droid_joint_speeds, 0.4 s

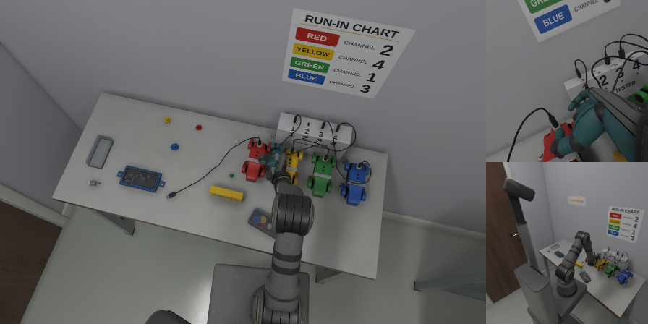R joints 0 43 -3 122 -17 -59 84, 572 60 136, 58 74 -35, 78 -62 -1, 24, tips 13 14 91, 14 64 92, 5 36 61. Torso joints 591. Base. Camera 61 87 1245, 38 4 -92, 10 -100 0

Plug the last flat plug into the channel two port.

[-0.15, -0.31, 0.04, 0.32, -0.23, 0.06, -0.19, 0.79, -0.001, 0.004, -0.001, 0.000, 0.000, 0.000, 0.000, 0.000, 0.002, 0.000, 0.000, 0.000, 0.000]
